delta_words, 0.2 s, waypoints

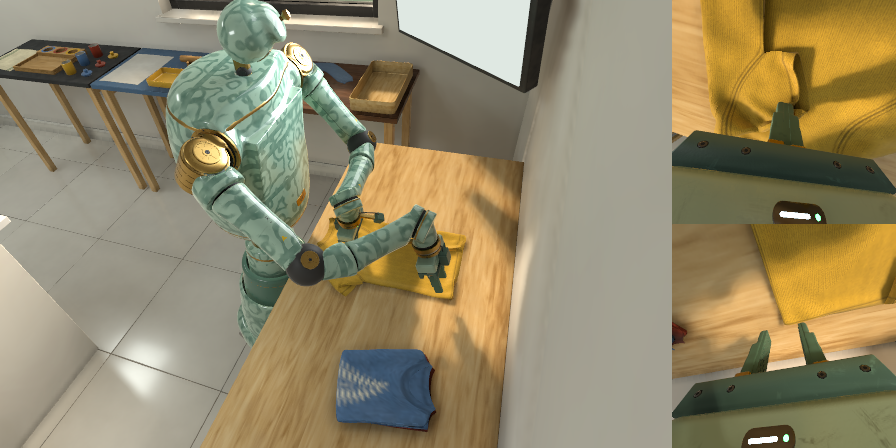R 195 942 700, 29 95 -12, 34 1 94, 39. L -27 987 900, 7 98 20, -34 21 -92, 0. Base. Camera 1015, -6 71 70, 100 9 0

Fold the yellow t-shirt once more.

R right 1 down 1 L left 5 near 12 tipaway 0
